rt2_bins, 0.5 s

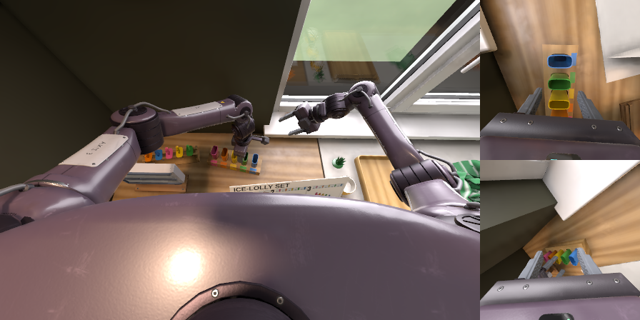R 548 -201 222, 15 61 -78, -52 -62 -59, 65. L 464 -14 132, 0 -1 -100, -96 29 0, 68. Base. Head 0 66. Camera 116 -3 849, 40 0 -92, 0 -100 0

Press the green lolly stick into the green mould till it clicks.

0 128 128 128 128 128 128 103 139 199 152 122 132 60 193 128 128 128 128 128
